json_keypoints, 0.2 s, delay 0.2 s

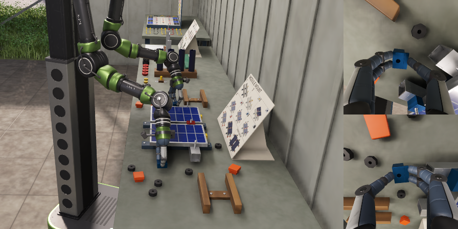R 489 -344 63, 0 0 -100, -43 90 0, 27, tips 0 -22 144, 12 22 146, -12 23 146. L 351 289 54, 0 0 -100, 75 -67 0, 27, tips 0 21 144, 12 -23 146, -12 -23 146. Base. Camera 888 -1573 845, -26 87 -41, 95 31 5
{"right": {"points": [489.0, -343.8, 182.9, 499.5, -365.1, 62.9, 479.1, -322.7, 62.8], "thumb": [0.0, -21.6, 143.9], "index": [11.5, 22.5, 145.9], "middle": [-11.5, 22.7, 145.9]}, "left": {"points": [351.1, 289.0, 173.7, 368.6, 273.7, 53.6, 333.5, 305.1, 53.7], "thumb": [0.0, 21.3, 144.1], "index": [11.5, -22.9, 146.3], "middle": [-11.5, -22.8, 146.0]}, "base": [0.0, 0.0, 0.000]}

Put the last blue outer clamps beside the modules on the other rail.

{"right": {"points": [541.4, -260.4, 250.3, 547.2, -274.8, 130.3, 534.7, -245.0, 130.4], "thumb": [0.0, -1.6, 136.5], "index": [11.5, 4.6, 139.9], "middle": [-11.5, 4.8, 139.9]}, "left": {"points": [394.8, 247.2, 245.2, 404.0, 234.6, 125.2, 385.9, 261.1, 125.3], "thumb": [0.0, 0.8, 136.4], "index": [11.5, -4.1, 140.2], "middle": [-11.5, -5.0, 140.1]}}
